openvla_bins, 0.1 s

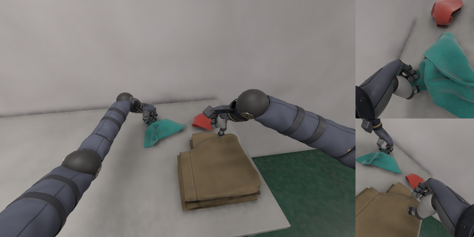R 149 43 582, 0 74 67, -18 -66 73, 32, tips 15 23 124, 21 70 126, 4 71 125, -12 70 122, -27 72 109. L -148 15 839, -3 71 71, -62 54 -56, 16, tips 15 -33 123, 21 -64 125, 4 -65 125, -12 -61 122, -27 -63 109. Base. Head 0 42. Camera 1389, 0 -74 -67

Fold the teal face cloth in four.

128 128 128 128 128 128 86 128 128 128 128 128 128 128 128 128 128 128 128 128 128 128 128 129 129 128 128 128 26 128 128 128 128 128 128 128 128 128 128 128 128 128 128 128 128 128 128 128 128
